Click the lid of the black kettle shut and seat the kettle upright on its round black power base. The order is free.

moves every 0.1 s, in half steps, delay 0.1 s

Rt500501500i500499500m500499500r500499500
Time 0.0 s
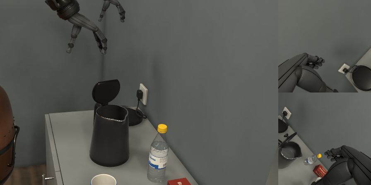C523 R465567475499600500594501535080t513490603i518589604m503590605r489590602e368507464 L475563582500600500406500465081t513510603i518411604m503411605r489410602e377519558

R500506512t500505501i500495501m500495500r500495500 L496510500497500498500
R502514532t500504501i500493501 L487528499490498494500
R504526554501500498500t500508501i500493501m500495500r500495500 L478550498483496489500
R507536577502500497500i500495500m500495500r500495500 L471570498476494485500
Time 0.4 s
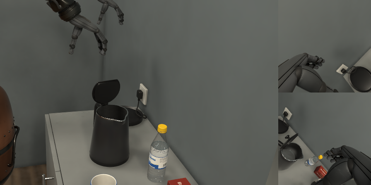C523 R466571482500600500594500535076t513495604i518582605m503585605r490585602e369507466 L473569582504600493407501464081t513510603i518411604m503411605r489410602e372517560

R508544590500500496500t500505500i500496500m500495500r500495500 L466584498471494482500
R508546597500500496500t500504500i500496500m500495500r500495500 L463590498468494483500
R506542589502500497500t500504500i500496500m500495500r500495500 L466580498472494485500
R504536573t500505500i500496500m500495500r500495500 L472568497476496485500
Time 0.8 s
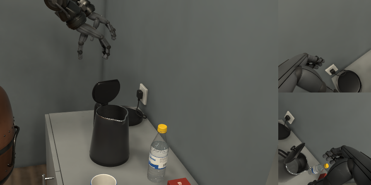C523 R468580501502600500594498535063t513501605i518576606m503578605r490578602e374508476 L466588581517594472409504459081t513510603i518411604m503411605r489410602e365517569

R504530561502500497500t500504500i500496500m500495500r500495500 L474560496480496487500
R505526557t500504500i500496500m500495500r500495500 L476554497481496488500
R503526552t500504500i500496500m500495500r500495500 L480550497483498489500
R503524549501498498500t500504500i500496500m500495500r500495500 L481548500484498492500
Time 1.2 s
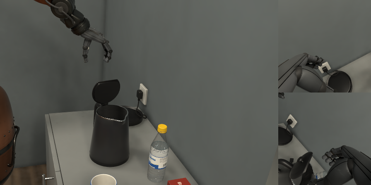C523 R469587514504600501594496535053t513506605i518571605m503572605r490572602e377511485 L461600579526588460411507456081t513510603i518411604m503411605r489410602e361522584

R502522546t500504500i500496500m500495500r500495500 L482546498484496492500
R503526549502500497500t500504500i500495500m500495500r500495500 L479548496483496489500
R503538556502500497500t500504500i500495500m500495500r500495500 L476558497481496488500
R503550563502500497500t500504500i500495500m500495500r500495500 L475562499478496486500
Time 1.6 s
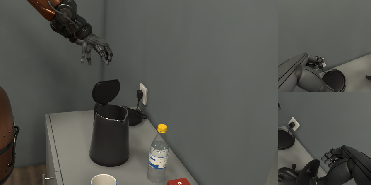C523 R470593525506600502593494536042t513511605i517566605m504566605r490566602e380514493 L457611578533580450412507452081t513510603i518411604m503411605r489410602e355535602

R498568553t500504500i500495500m500495500r500495500 L478554498480496487500
R491582537502500497500t500504500i500495500m500495500r500495500 L482542498485496491500
R490572520t500504500i500494500m500495500r500495500 L490524496491498495500
R492552509t500505500i500494500m500495500r500495500
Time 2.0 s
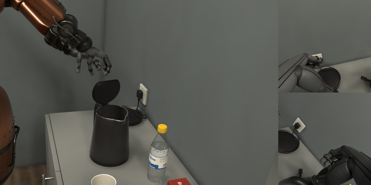C523 R469609535508600503593492535032t513515605i517560606m504560605r490560602e387518499 L453620578540571442414507449081t513510603i518411604m503411605r489410602e350552615

R495528504t500505500i500494500m500495500r500495500
Rt500505500i500494500m500495500r500495500
Rt500505500i500494500m500495500r500495500
Rt500505500i500494500m500495500r500495500
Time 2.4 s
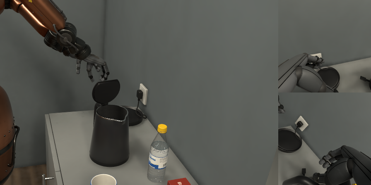C523 R468612535508600503593492535019t513521605i517552606m504554605r490554602e389519499 L453620578540571442414507449081t513510603i518411604m503411605r489410602e350553616

Rt500505500i500494500m500495500r500495500
Rt500505500i500494500m500495500r500495500
Rt500506500i500493500m500495500r500495500
Rt500506500m500495500r500495500 Lt508496501i500497499m500499500
